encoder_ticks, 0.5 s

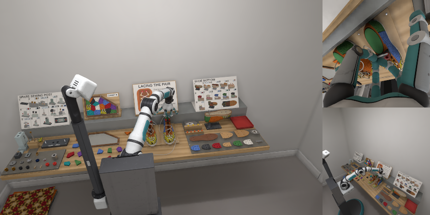R joints 27 51 58 8 72 147, 693 -282 156, 4 12 -99, -100 -7 -5, 1, tips 0 -10 134, 101 -33 138, 7 8 134, -4 3 134, -103 -33 138. Torso joints 693. Base. Camera -838 -131 1203, 85 -6 -53, -10 -99 -5
2352,2630,2705,2138,2870,3717,1,0,-10,134,101,-33,138,7,8,134,-4,3,134,-103,-33,138,693,0,0,2048

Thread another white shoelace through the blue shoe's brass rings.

2399,2565,2828,2223,2869,3501,0,0,-6,131,96,-31,142,3,5,131,0,1,132,-104,-34,137,693,0,0,2048
